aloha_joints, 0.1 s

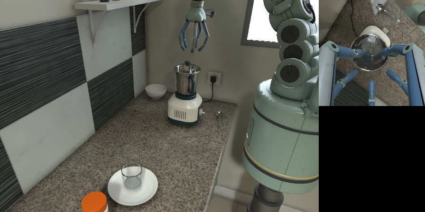R joints 28 12 3 15 -5 27 -107, 481 -278 429, 7 -5 -100, 24 97 -3, 68, tips 0 -40 191, 38 -12 191, 24 32 191, -23 32 191, -37 -12 191. Torso joints 380. Camera 171 865 738, 34 -81 -48, -92 -39 0
[0.481, 0.206, 0.050, 0.260, -0.088, 0.464, -1.861, 0.37, 0.000, -0.040, 0.191, 0.038, -0.012, 0.191, 0.024, 0.032, 0.191, -0.023, 0.032, 0.191, -0.037, -0.012, 0.191, 0.380]

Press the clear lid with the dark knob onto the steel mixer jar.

[0.480, 0.186, 0.050, 0.264, -0.091, 0.484, -1.859, 0.39, 0.000, -0.040, 0.191, 0.039, -0.012, 0.191, 0.024, 0.033, 0.191, -0.025, 0.034, 0.191, -0.039, -0.013, 0.191, 0.380]
